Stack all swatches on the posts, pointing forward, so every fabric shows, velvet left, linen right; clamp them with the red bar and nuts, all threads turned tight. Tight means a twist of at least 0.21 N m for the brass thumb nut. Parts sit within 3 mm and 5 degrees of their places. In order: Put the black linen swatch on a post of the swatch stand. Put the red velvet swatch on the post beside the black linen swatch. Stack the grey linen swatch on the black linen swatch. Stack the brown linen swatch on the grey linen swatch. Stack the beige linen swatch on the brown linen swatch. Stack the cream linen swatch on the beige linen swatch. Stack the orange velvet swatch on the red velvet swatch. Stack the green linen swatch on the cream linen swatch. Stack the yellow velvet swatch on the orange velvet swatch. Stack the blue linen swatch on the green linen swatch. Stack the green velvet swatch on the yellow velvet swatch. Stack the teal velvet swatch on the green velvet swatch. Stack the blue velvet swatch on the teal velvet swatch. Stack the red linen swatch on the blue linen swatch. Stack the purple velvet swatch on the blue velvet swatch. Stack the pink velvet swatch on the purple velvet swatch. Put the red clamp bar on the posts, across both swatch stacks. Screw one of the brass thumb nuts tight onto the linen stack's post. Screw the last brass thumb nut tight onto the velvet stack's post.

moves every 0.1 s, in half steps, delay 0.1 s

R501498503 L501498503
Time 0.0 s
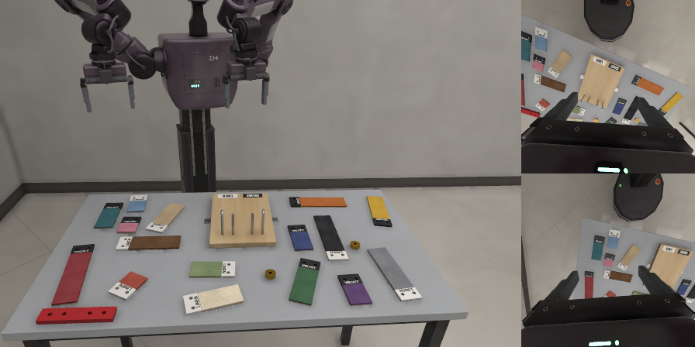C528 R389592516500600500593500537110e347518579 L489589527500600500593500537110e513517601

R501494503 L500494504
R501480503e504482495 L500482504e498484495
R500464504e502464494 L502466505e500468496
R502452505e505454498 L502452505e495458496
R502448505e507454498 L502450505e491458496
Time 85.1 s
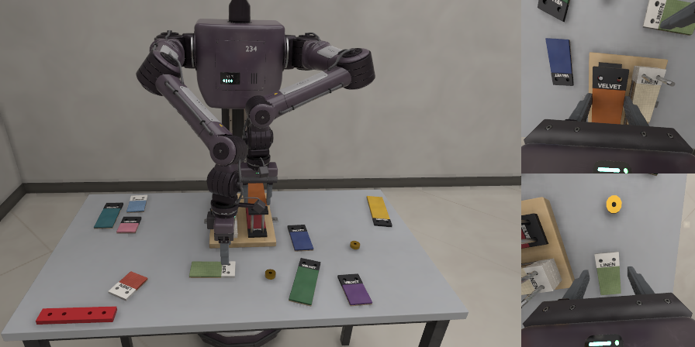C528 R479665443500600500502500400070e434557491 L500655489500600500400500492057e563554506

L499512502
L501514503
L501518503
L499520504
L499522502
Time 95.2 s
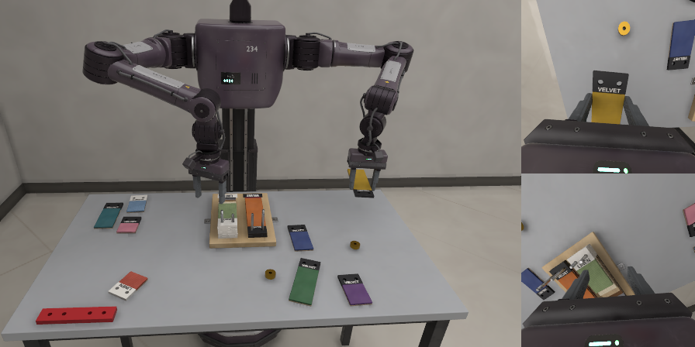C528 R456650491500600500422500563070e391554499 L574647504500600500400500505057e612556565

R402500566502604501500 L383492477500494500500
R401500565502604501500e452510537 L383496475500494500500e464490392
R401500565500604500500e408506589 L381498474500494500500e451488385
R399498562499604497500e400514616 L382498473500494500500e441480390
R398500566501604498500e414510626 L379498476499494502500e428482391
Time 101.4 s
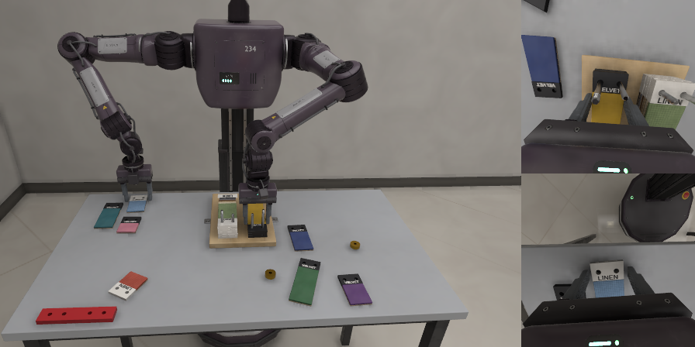C528 R395680530500600500599500515070e351558563 L500671487500600500400500491057e560563505

hold
R501498503500500500460 L502500501500500500513
R501498503500500500460
R501498503500500500460
hold
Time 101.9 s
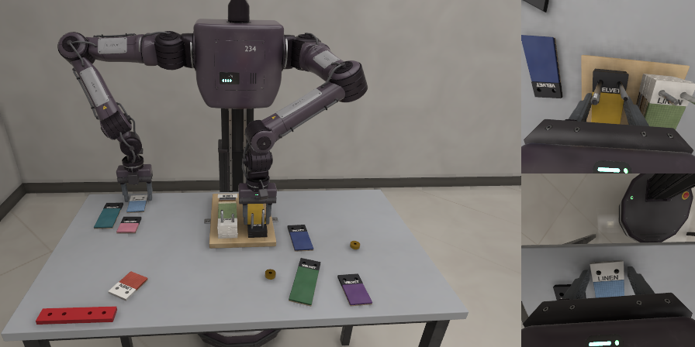C528 R394680530500600500599500515058e351558563 L500671487500600500400500491063e560563505

R501498503500500500460
R501498503499500502490 L501498503
R502496501499500502490 L501496503
R502490501500500500490 L501488503
R504476501 L501474503
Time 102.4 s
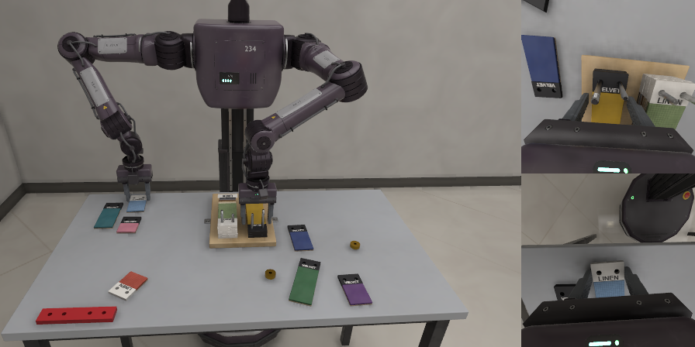C528 R394679530500600500599500515057e351557564 L499670487500600500400500491070e560562505

R506446502500496500500 L501446503
R510414497500490500500 L504420501500498500500
R524394488500476500500 L508418497500490500500
R543390478500458500500 L512432490500478500500e512460507
R561406463499436502500 L521460478500458500500
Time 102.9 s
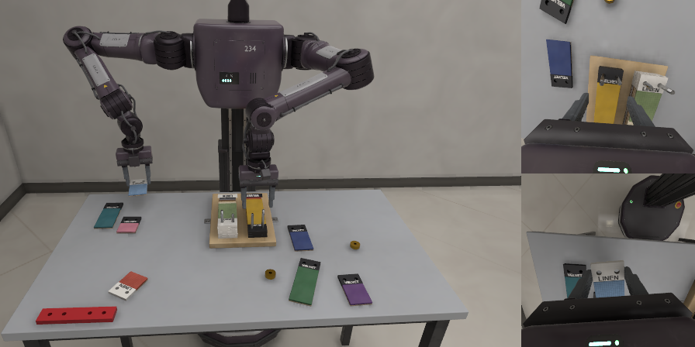C528 R400656527501600500594499533057e351555573 L501652486500600499402500483070e565552506

R577432450501418503500 L529484464500440500500
R590462442502406501500 L537496454502422501500
R598484439502398501500e532514330 L543500448502408501500e509502505
R602494440500396500500 L545500449500402500500e507496503
R602496440498396499500e570492349 L545498449498402499500e506504502
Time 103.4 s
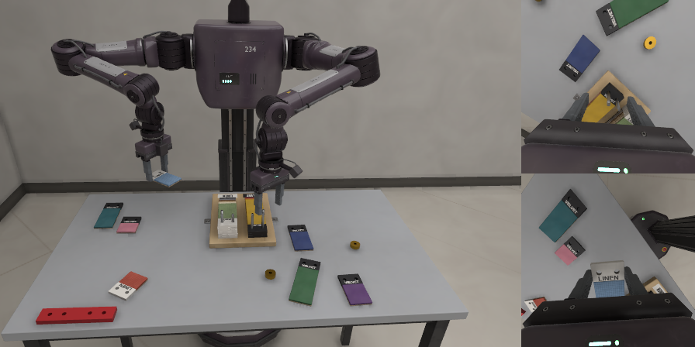C528 R423647511500600501534500594057e357559535 L510650473500600500441500420070e569552508

R602498445498396499500e585470361 L545498449498400499500e504510501
R599498441498396499500e595456380 L546498447500400500500e494500498
R597498441498398499500e597468402 L546498445500400500500e491504496
R597498441500398500500e597484419 L544498446500400500500e493514495
R599496441500396500500e601488431 L543500448500400500500e486508492
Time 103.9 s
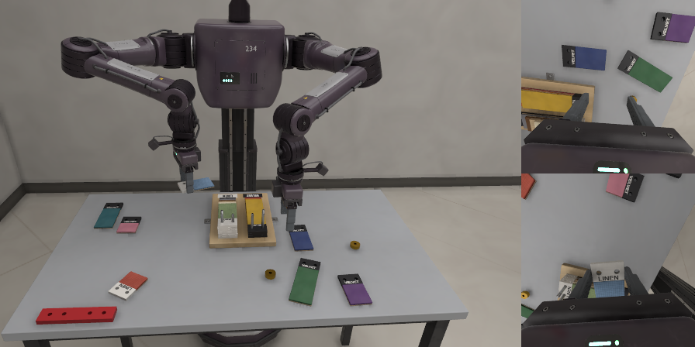C528 R453647493499600500432499574057e383552504 L524650456500600501541501409070e569554508

R599496441499396497500e598486445 L544498446498402499500e484506492
R591498445499402497500e595486457 L541498449498408499500e479512492
R583498450498412499500 L536504456500416500500e471512487
R566500461498430499500 L528520466500432500500e467520485
R547502473500448500500 L523540474498450499500e470536489
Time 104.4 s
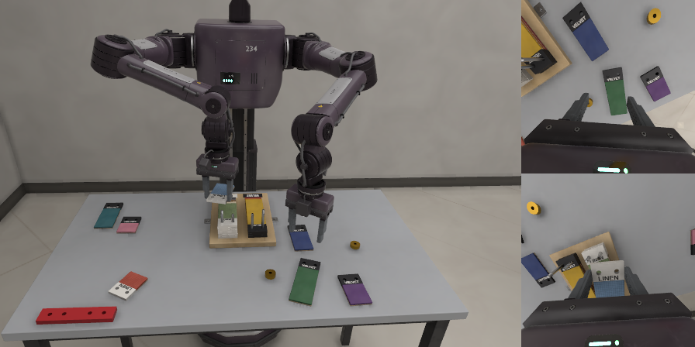C528 R475647480499600500400499503057e408548493 L534654443500600501593501462070e564557506

R525506484500468500500 L511554487498470499500e471542491
R511510493499486497500 L503556497498486499500e471538491
R502512501499496497500 L499540502
R499512504 L499520504
R499510504 L499506504
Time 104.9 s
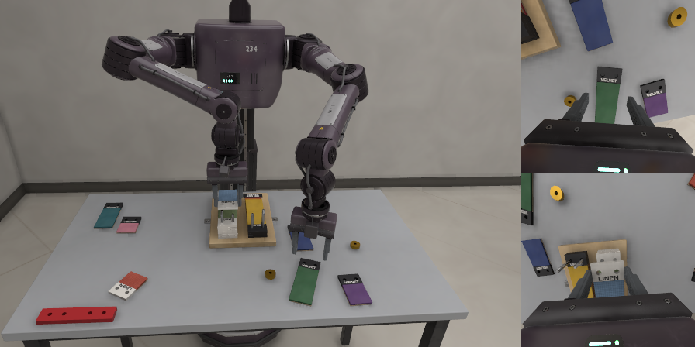C528 R478650478500600500400500492057e413549492 L535664441500600500596500472070e560564505

hold
R499500502 L501498503
hold
hold
hold
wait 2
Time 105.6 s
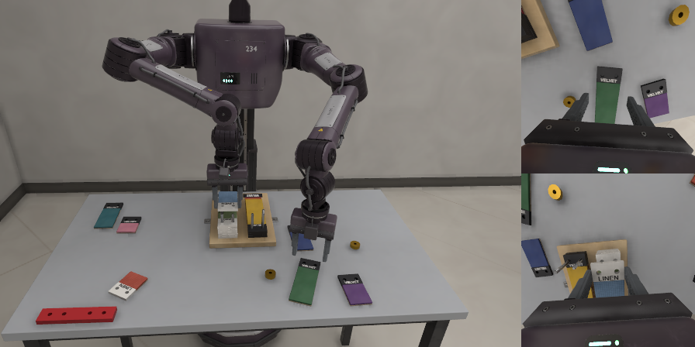C528 R478651478500600500400500492057e413549492 L535665441500600500596500472070e560565505

R497498503 L498498506
hold
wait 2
R500500500502498501500
R498502499
R498506499500498500500
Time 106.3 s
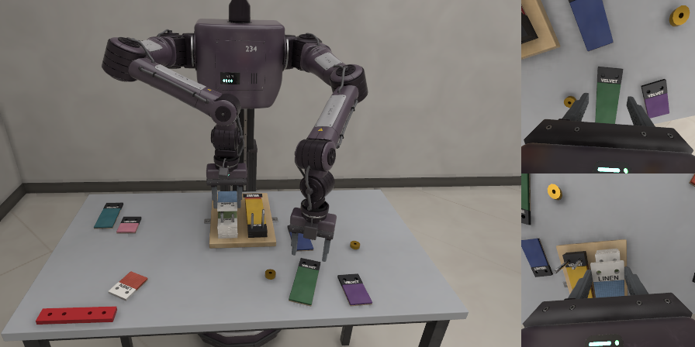C528 R478651478500600500400500491057e413549492 L535665441500600500596500472070e560564505

R499508502
R499508502
R499508502
R499510502
R499514502
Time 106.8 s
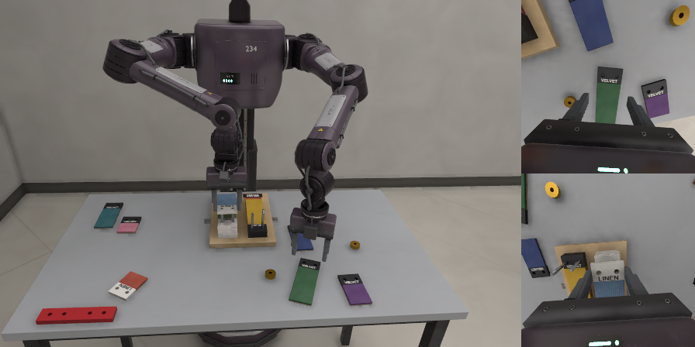C528 R478653478500600500400500491057e413551492 L535665442500600500596500472070e560564505

R499514502
R499514502
R499516502 L499504504
R499520502 L499514502
R499526502 L500532500
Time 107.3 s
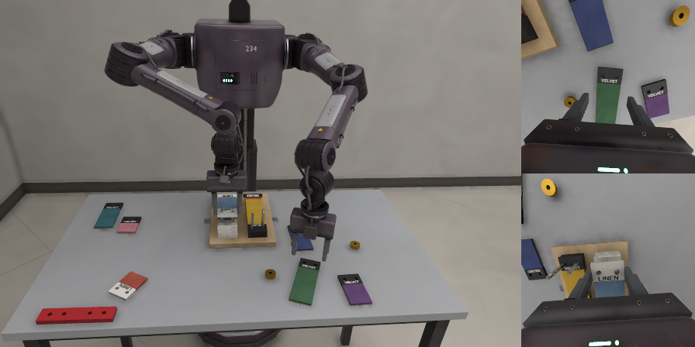C528 R478656478499600500400499491057e414553492 L535666442500600500596500472070e559566505

R499530502 L500546500
R499520502 L499550504
R499512502 L499544504500500500500
R499508502 L499532504
R499504502 L500520504
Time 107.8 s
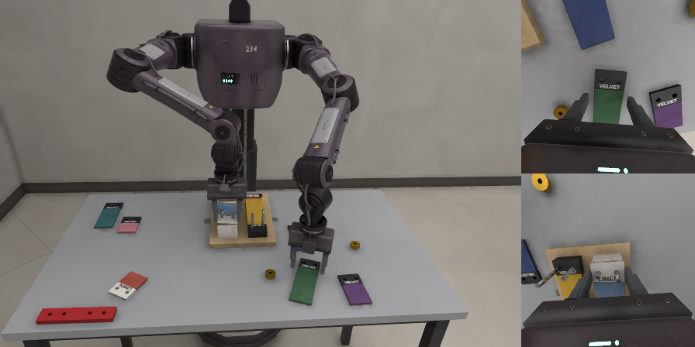C528 R478663478500600500400500491057e415556492 L535678441500600501596500472070e553574505

hold
hold
hold
hold
R499500502500500500513 L500498504500500500460
L500498504500500500460
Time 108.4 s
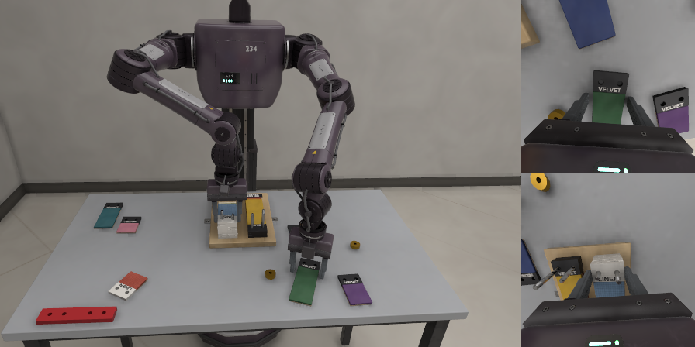C528 R478663478500600500400500491057e415556492 L535680441500600500596500472070e553574505

L498498506500500500460
L499498504500500500460
L500498504500500500460
L500498504500500500490
R499496502 L500498506500500500490
